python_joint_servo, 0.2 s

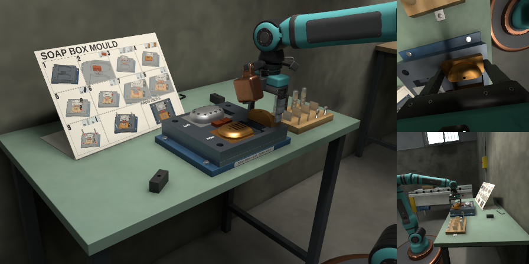R joints -5 -14 118 0 76 -80, 504 35 915, 0 0 -100, -100 10 0, 92. Camera -72 929 1332, 62 -66 -42, -72 -69 3
arm.servo_j([-0.079, -0.245, 2.059, 0.001, 1.326, -1.394])
arm.gripper.move(0.092)

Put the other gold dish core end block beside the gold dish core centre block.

arm.servo_j([-0.125, -0.244, 2.021, 0.001, 1.361, -1.348])
arm.gripper.move(0.082)
